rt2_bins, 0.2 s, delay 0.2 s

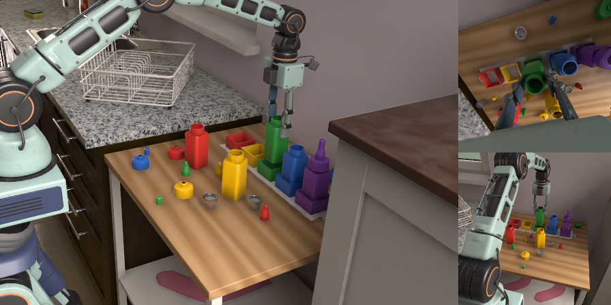R 674 -38 154, 1 0 -100, 0 -100 0, 48. Base. Camera -85 -1015 700, 47 75 -46, 86 -51 5

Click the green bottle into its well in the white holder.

0 128 128 111 128 128 128 183 128 128 128
